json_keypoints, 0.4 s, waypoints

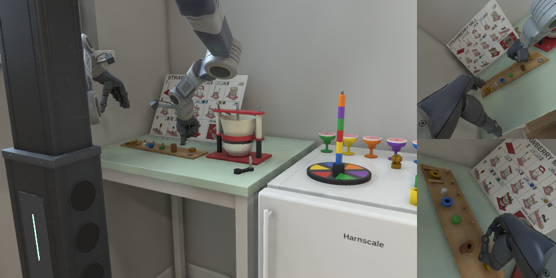R 552 169 876, 2 1 -100, 87 48 2, 8, tips 17 30 107, 18 62 108, 6 44 65, -10 41 58, -22 41 53. L 383 341 1034, 0 0 -100, -100 0 0, 96, tips 15 12 123, 21 -106 124, 4 -106 125, -13 -107 122, -28 -104 102. Base. Camera -564 -655 1218, 82 53 -23, 53 -85 -3
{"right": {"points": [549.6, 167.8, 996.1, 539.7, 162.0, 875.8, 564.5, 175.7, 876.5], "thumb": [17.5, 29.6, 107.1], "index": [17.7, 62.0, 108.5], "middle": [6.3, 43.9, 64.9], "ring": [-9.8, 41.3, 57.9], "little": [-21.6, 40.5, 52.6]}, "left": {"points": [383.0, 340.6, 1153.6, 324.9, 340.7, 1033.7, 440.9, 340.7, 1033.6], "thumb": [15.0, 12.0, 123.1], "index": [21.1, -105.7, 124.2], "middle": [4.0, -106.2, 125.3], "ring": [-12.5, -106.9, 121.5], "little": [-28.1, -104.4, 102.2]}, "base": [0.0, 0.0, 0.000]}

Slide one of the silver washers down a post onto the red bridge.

{"right": {"points": [552.4, 143.8, 1079.5, 545.8, 140.7, 959.4, 564.3, 148.2, 959.8], "thumb": [17.3, 32.9, 105.0], "index": [18.8, 55.6, 105.5], "middle": [6.3, 44.7, 64.1], "ring": [-10.6, 42.0, 57.4], "little": [-21.2, 40.4, 52.5]}, "left": {"points": [382.7, 340.2, 1153.9, 324.7, 340.5, 1033.9, 440.7, 340.5, 1033.9]}, "base": [0.1, 0.0, 0.000]}
